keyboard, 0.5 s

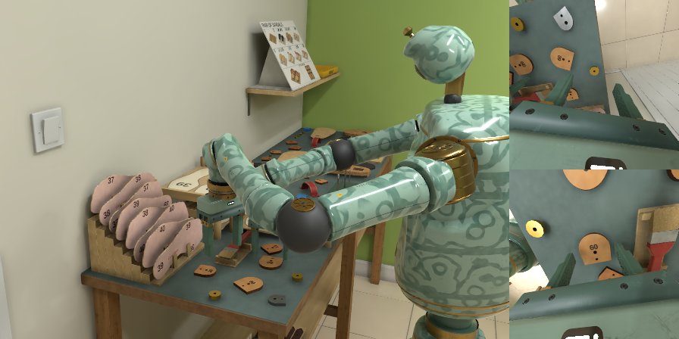R 53 609 1224, 1 100 -1, -96 1 29, 70. L -60 501 1040, 0 100 1, -72 0 -69, 71. Base. Camera 645, 1 30 95, 100 -2 0

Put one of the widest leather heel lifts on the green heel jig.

R> f18
